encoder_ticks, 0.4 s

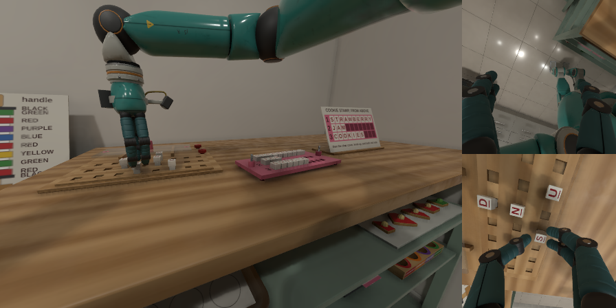R joints 110 61 -77 96 -84 86 69, 536 -158 47, 0 0 -100, -99 17 0, 24, tips 0 -21 145, 12 20 147, -12 20 147. L joints 44 107 27 124 -48 115 -32, 289 332 258, 0 0 -100, 0 -100 0, 126, tips 0 75 145, 12 -74 147, -12 -74 147. Torso joints 398. Base. Head -46 14. Camera 163 -67 134, 68 -70 -24, -72 -70 0
3297,2740,1168,3140,1093,3030,2836,24,0,-21,145,12,20,147,-12,20,147,2545,3266,2360,3461,1498,3352,1680,126,0,75,145,12,-74,147,-12,-74,147,398,0,0,2048,1527,2208

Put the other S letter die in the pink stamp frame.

3290,2738,1166,3141,1086,3024,2837,11,0,-15,145,12,13,147,-12,13,147,2545,3266,2360,3461,1498,3352,1680,126,0,75,145,12,-74,147,-12,-74,147,398,0,0,2048,1527,2208
